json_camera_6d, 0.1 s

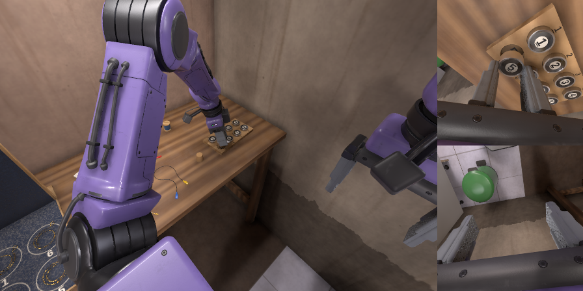R 211 83 287, 0 71 71, -67 -53 52, 94. L 16 -25 754, 27 68 68, 0 -71 71, 32. Camera 1386, 0 -71 -71
{"right": {"position": [0.211, 0.083, 0.287], "rotation": [-0.742, 0.473, -0.475, -0.670, -0.526, 0.523], "gripper": 0.094}, "left": {"position": [0.016, -0.025, 0.754], "rotation": [-0.964, 0.189, 0.189, -0.001, -0.709, 0.706], "gripper": 0.032}}

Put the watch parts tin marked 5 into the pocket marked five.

{"right": {"position": [0.211, 0.083, 0.286], "rotation": [-0.742, 0.473, -0.475, -0.670, -0.527, 0.523], "gripper": 0.094}, "left": {"position": [0.016, -0.022, 0.757], "rotation": [-0.964, 0.189, 0.189, 0.000, -0.709, 0.705], "gripper": 0.029}}
